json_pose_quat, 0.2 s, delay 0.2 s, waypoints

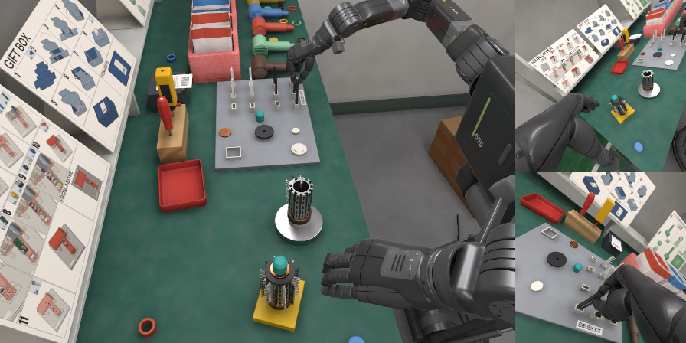R 438 -428 121, 9 -1 -100, 99 -14 9, 0, tips 15 40 124, 16 53 125, 6 43 70, -10 40 63, -21 40 56. L 435 350 334, -9 -15 -98, -86 50 0, 96, tips 15 12 123, 21 -106 124, 4 -106 125, -13 -107 122, -28 -104 102. Base. Camera 594 593 840, -1 -67 -74, -100 6 -3
{"right": {"position": [0.438, -0.428, 0.121], "rotation": [0.034, 0.755, 0.655, 0.030], "gripper": 0.000, "thumb": [0.015, 0.040, 0.124], "index": [0.016, 0.053, 0.125], "middle": [0.006, 0.043, 0.070], "ring": [-0.010, 0.040, 0.063], "little": [-0.021, 0.040, 0.056]}, "left": {"position": [0.435, 0.350, 0.334], "rotation": [0.077, 0.497, -0.863, 0.043], "gripper": 0.096, "thumb": [0.015, 0.012, 0.123], "index": [0.021, -0.106, 0.124], "middle": [0.004, -0.106, 0.125], "ring": [-0.013, -0.107, 0.122], "little": [-0.028, -0.104, 0.102]}, "base": [0.000, 0.000, 0.000]}

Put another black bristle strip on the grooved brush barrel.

{"right": {"position": [0.442, -0.359, 0.151], "rotation": [0.036, 0.792, 0.609, 0.025], "thumb": [0.016, 0.052, 0.119], "index": [0.018, 0.041, 0.120], "middle": [0.006, 0.043, 0.065], "ring": [-0.010, 0.040, 0.058], "little": [-0.021, 0.040, 0.053]}, "left": {"rotation": [0.078, 0.497, -0.863, 0.044]}}
